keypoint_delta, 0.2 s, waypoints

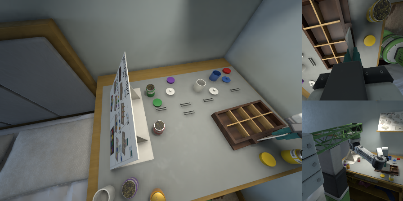R 507 409 95, 6 100 2, 27 0 -96, 7. Base. Head -12 58. Camera 534, 0 85 53, 100 0 0

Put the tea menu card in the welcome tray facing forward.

R498504500502499492498499506 B500500500
